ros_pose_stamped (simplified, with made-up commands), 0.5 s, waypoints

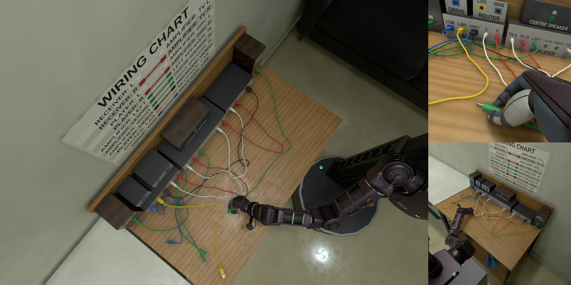R 519 -525 12, 48 -14 -86, -27 -96 0, 3, tips 14 27 105, 14 49 106, 5 37 62, -8 34 56, -18 33 50. Base. Camera 561 -583 1240, -19 -15 -97, -61 79 0
pose: {position: {x: 0.5187, y: -0.5253, z: 0.0121}, orientation: {x: 0.957, y: -0.132, z: 0.257, w: 0.037}}
gripper: {position: 0.0028}
thumb: {thumb_x: 0.0142, thumb_y: 0.0274, thumb_z: 0.1051}
index: {index_x: 0.0137, index_y: 0.0487, index_z: 0.1057}
middle: {middle_x: 0.0051, middle_y: 0.0368, middle_z: 0.0622}
ring: {ring_x: -0.0083, ring_y: 0.0341, ring_z: 0.0556}
little: {little_x: -0.0180, little_y: 0.0330, little_z: 0.0499}
base: {forward: 0.0000, left: 0.0000, turn_left: 0.000}

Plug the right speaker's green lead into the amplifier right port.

pose: {position: {x: 0.5187, y: -0.5253, z: 0.0181}, orientation: {x: 0.959, y: -0.125, z: 0.254, w: 0.034}}
gripper: {position: 0.0000}
thumb: {thumb_x: 0.0142, thumb_y: 0.0450, thumb_z: 0.0980}
index: {index_x: 0.0155, index_y: 0.0350, index_z: 0.0994}
middle: {middle_x: 0.0052, middle_y: 0.0370, middle_z: 0.0569}
ring: {ring_x: -0.0082, ring_y: 0.0340, ring_z: 0.0512}
little: {little_x: -0.0171, little_y: 0.0330, little_z: 0.0468}
